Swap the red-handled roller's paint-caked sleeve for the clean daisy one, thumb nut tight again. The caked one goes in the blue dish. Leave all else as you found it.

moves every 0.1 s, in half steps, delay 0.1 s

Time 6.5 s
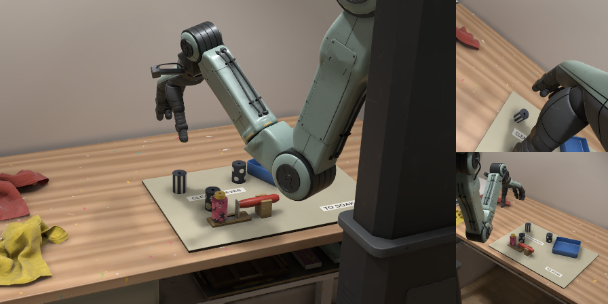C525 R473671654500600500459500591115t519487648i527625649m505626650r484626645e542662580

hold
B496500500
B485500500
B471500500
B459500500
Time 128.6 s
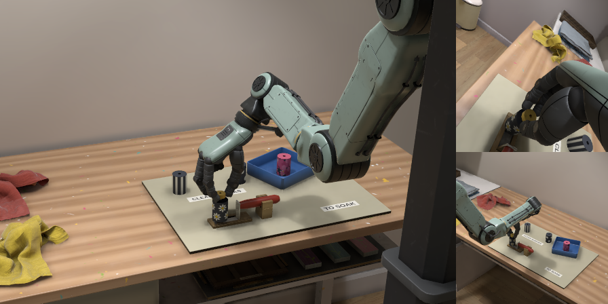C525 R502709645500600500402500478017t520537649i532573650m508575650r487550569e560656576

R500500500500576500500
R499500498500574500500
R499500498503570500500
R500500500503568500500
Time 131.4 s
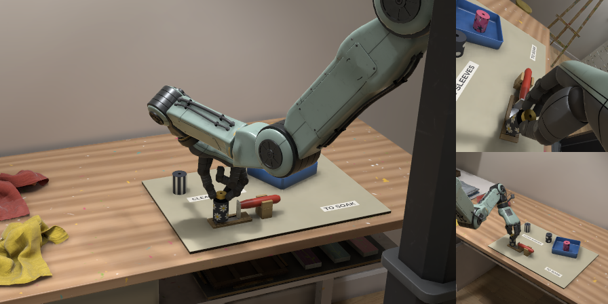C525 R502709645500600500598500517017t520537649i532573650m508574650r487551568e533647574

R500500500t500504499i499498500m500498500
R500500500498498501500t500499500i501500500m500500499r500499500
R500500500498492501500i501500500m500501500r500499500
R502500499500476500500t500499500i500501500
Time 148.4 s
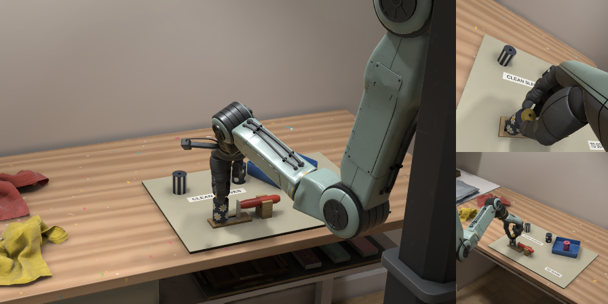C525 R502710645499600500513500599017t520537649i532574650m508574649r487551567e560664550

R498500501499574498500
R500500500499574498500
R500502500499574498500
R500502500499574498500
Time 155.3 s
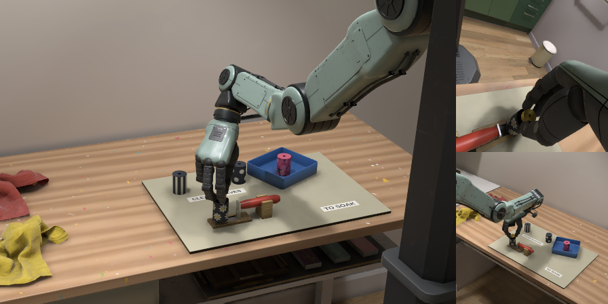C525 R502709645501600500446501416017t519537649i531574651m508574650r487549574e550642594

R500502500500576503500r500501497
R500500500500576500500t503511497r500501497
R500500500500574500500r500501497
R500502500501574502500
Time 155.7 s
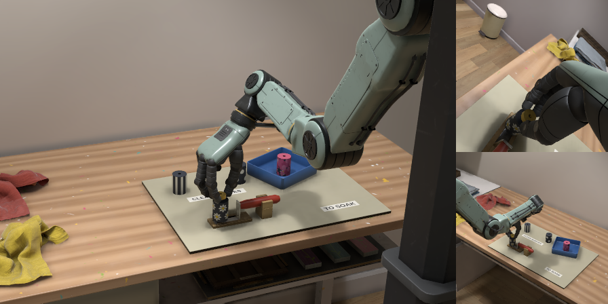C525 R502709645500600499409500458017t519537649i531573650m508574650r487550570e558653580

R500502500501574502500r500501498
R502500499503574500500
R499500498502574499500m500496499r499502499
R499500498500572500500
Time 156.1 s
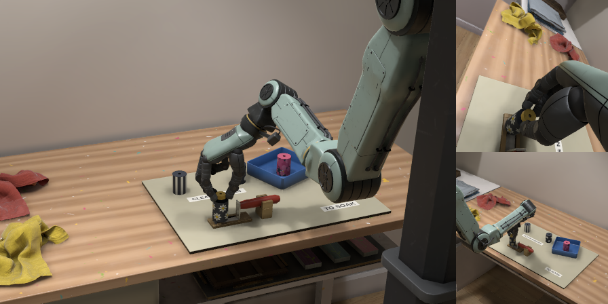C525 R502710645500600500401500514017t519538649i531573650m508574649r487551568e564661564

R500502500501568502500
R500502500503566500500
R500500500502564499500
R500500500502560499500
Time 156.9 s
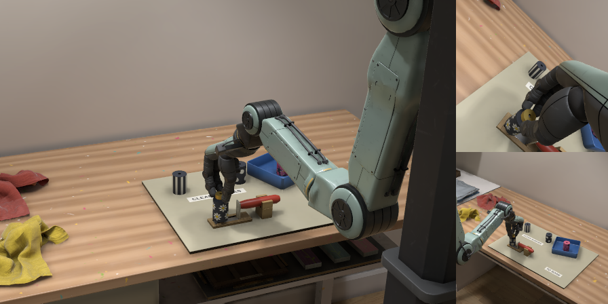C525 R502710645499600500456500590017t519538649i531573650m508574650r486552567e566665548

R497502500500560497500
R497502500500562500500t503511498i498493498
R500500500500564500500
R500500500500568500500
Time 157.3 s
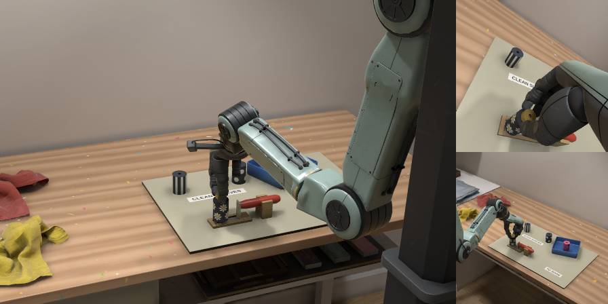C525 R502710645499600500507500600017t520537649i531573650m508573650r486552567e561664550

R498502501499570498500
R498502501499572498500
R500500500499574498500
R500500500499576498500
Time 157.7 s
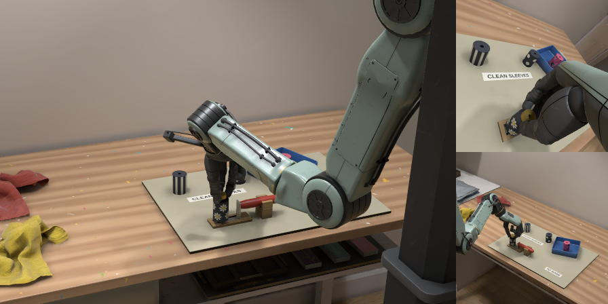C525 R502710645499600501552500586017t520537649i531573651m508573650r486552567e550660557

R500502500497576500500
R500502500497574500500
R500500500497574500500
R501500502497562500500
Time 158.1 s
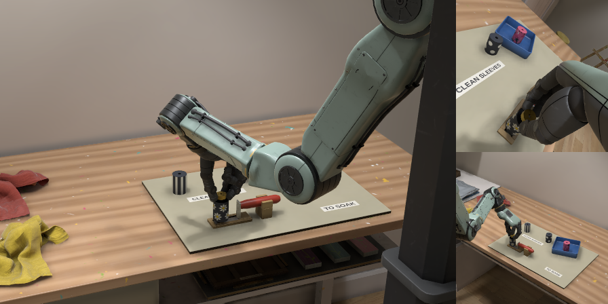C525 R502710644499600501590500544017t520537649i531573651m508573650r486552567e538652569

R501500502497542500500
R500500500497524500500
hold
hold
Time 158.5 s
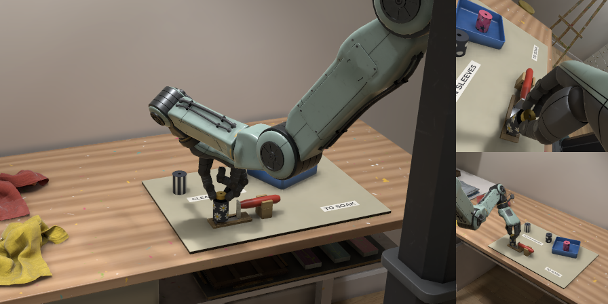C525 R502710645500600500599500517017t520537650i531573650m508573650r486552567e534648574

Rt503510497m500498499
R500502500500498500500t501504499i500497499m500499500
Rt500499500i500501500m500501500
R500500500500494500500
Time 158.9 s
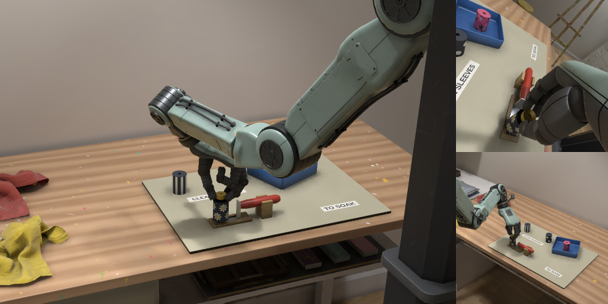C525 R502710645500600500598500518019t520536650i531574651m508574650r486552567e534648574

R500500500500476500500m500501500
R500500500500458500500t500499500i500501500m500501500
R502502499500442500500t500498500i500502500m500502500
R502502499500432500500t500494500i500506500m500506500r500499502
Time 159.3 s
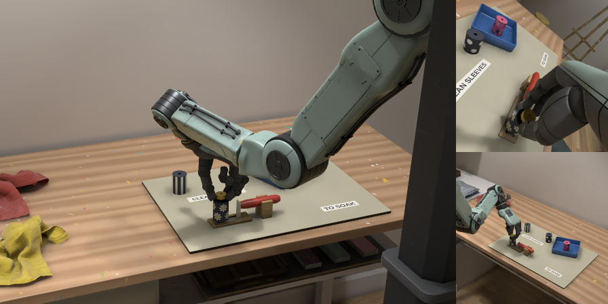C525 R502710645500600500589500546022t520534650i531576651m508575650r486552567e539653568

R500500500500426500500t500496499i500506499m500506500r500498506
R500500500501424502500t500499499i500503499r500499506
R501500502501426502500m500501500r501499507
R503500500501426502500t500501500i500499500m500499500r501499506
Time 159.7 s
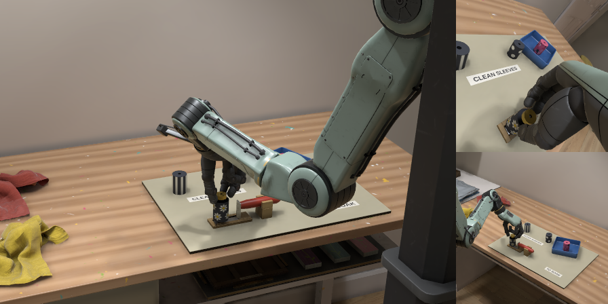C525 R502710645500600499544501590030t520532649i531581650m508581650r486550576e551661557

R500500500501428502500t500501500r500498505
R500500500501430502500r500499503
R500500500501434502500
R500502500501438502500
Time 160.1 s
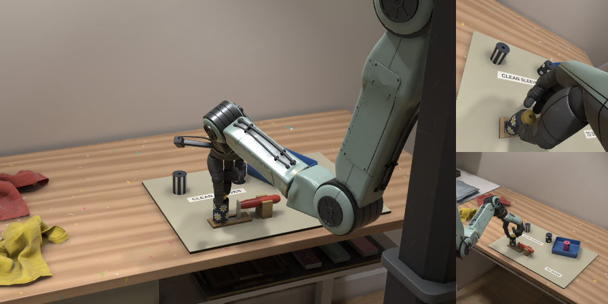C525 R502710645501600500499500600029t520532649i531580650m508580650r487548579e562664550

R500502500501440502500
R500500500500440503500
R501500502498440501500
R501500502498442501500
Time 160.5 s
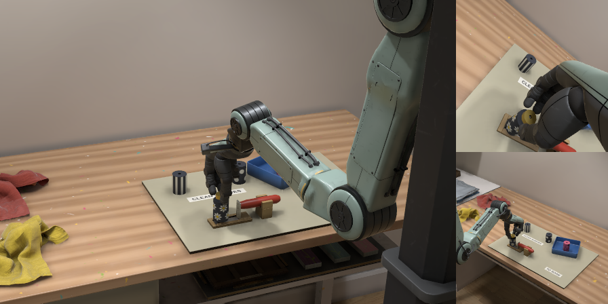C525 R502710645500600500455500589029t520532649i531580650m508580650r487549580e566665548

R500500500498442501500
R500500500500442500500
R500500500501442502500
R501500502498438501500
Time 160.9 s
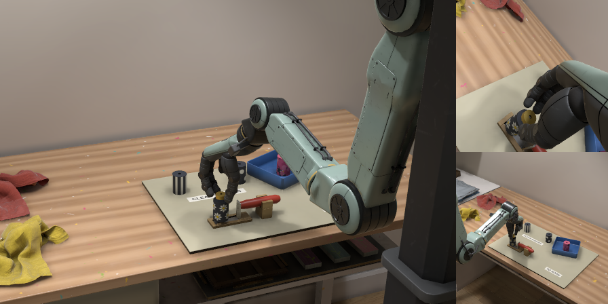C525 R502710644500600501417500556029t520532649i531580650m508580650r487549580e566664553

R501500502500434500500
R501500502500432500500
R500502500497430500500
R500500500497428500500
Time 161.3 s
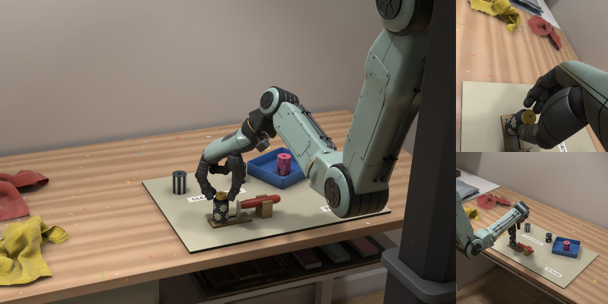C525 R502710645500600500401500514029t520532649i531580650m508580650r487549580e564661565

R501500502500426500500
R500500500500424500500
R500498500499424498500
R500498500499426498500
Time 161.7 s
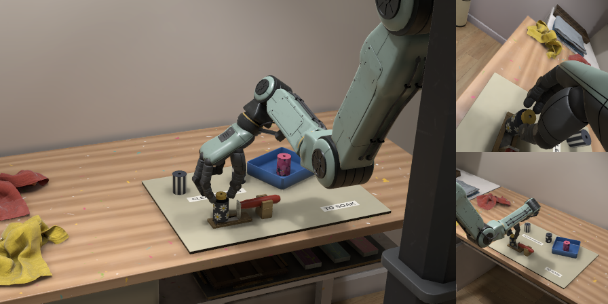C525 R502710645499600501409500458029t520532649i531580650m508580650r487549580e558653581

R500500500499426498500
R500500500499424498500
R500498500500424497500
R500498500500426497500
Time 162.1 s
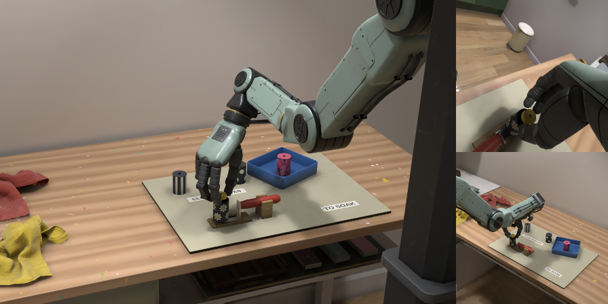C525 R502710645499600500447500415029t520532649i531580650m508580650r487549580e549640595

R500498500499426498500
R500498500499426498500
R499498498502436499500
R499498498502452499500
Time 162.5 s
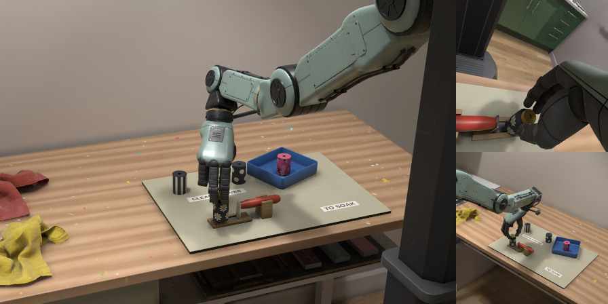C525 R502710645499600500498500400029t520532649i531580650m508580650r487549580e537627604

R500498500502472499500
hold
hold
hold
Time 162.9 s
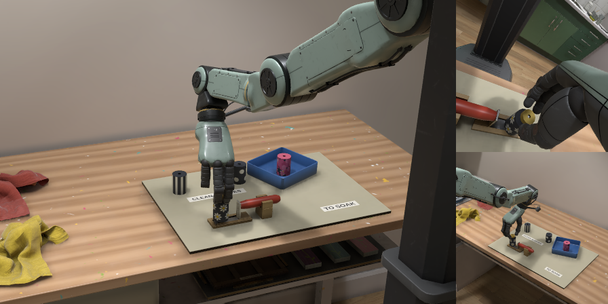C525 R502709645499600500510500401029t520532649i531580650m508580650r487549580e535624604

hold
Rt500504500i500497500m500496500
R499502498t500505500i500496500m500495500
Rt500505500i500495500m500495500
Rt500499500i500495500m500495500
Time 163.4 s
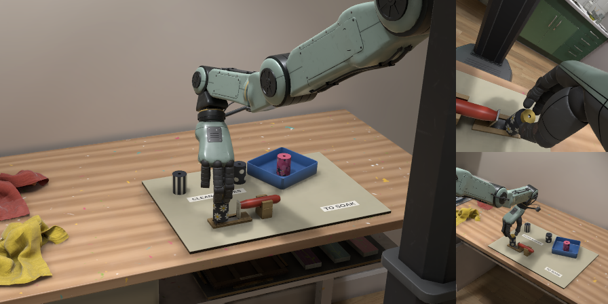C525 R502710645500600500510500400021t520536649i531577650m508576650r487549580e535624604

R500498500500502500500i499500500m500495500
R500500500500508500500t500502500i500499500m500499500
R500500500500524500500t500508498i500498499m500500499r500500499
R500500500500544500500r500500496
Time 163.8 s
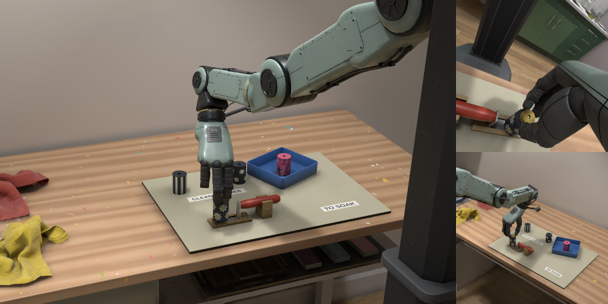C525 R501710645500600500505500400020t520535649i531575650m508573650r487549580e536626604

R501500502500554500500m500498499
R501500502498560501500t501505499i499496499m500497499r500500496
R500500500498562501500t502505499r500500497
R500500500500558500500t502506499i499495499m500497499r500500497
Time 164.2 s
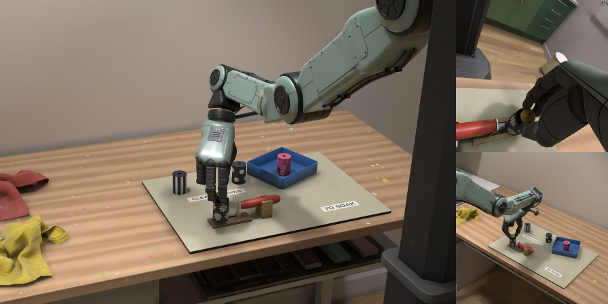C525 R502710645500600500463500407018t519537648i531575650m508573650r487549575e545637599

R500500500500546500500t502508499r500501497
R500500500501530502500r500501497
R500500500501514502500r500501497
Rm499497499r500501498
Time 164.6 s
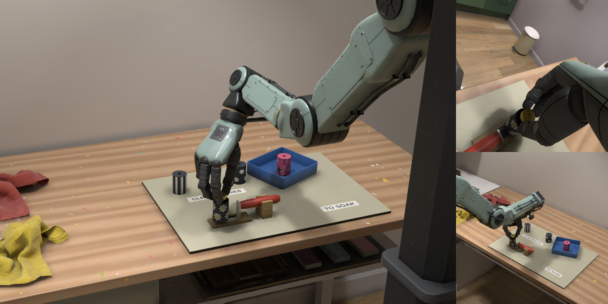C525 R502710645500600500437500422018t519537649i531575650m509573650r487550571e550643593

hold
Rr500501499
R502500499500502500500
R502500499500512500500
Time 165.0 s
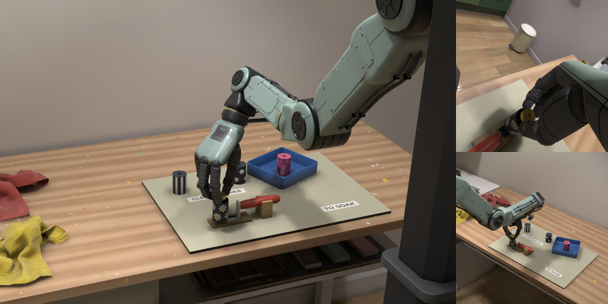C525 R502710645500600500437500422018t520537649i531575650m508573650r487551569e551643593

R500500500500524500500
R500500500500546500500
R500500500500566500500
R502500499500574500500
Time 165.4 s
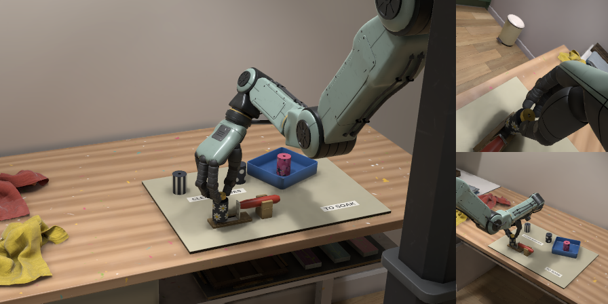C525 R502710645500600500419500442017t520537649i531575650m508573650r487551569e556650585

R502500499501572502500
R502500499501556502500
R500500500501536502500
R498500501500518500500
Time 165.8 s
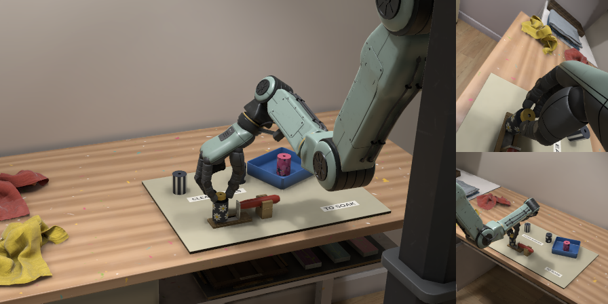C525 R502710645500600500401500485017t520537649i531575650m508573650r487551569e561657573

R500500500
hold
hold
R500500500500510500500
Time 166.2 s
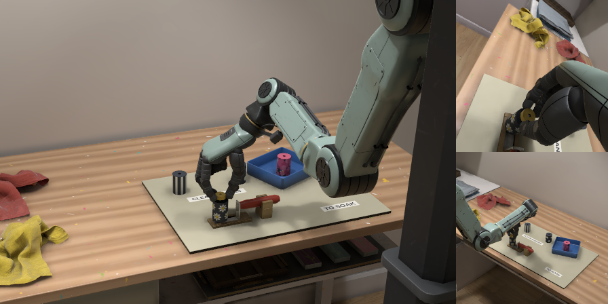C525 R502710645500600500401500490017t520537649i531575650m508573650r487551569e561657573

R500500500500526500500
R500500500500548500500
R502500499500566500500
R502500499503572500500
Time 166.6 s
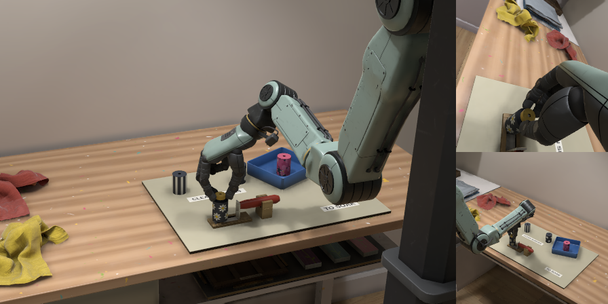C525 R502710645500600499403500524017t520537649i531575650m508573650r487551569e564661564

R502500499503570500500
R500500500501554502500
R500500500500536500500
R500500500502520499500
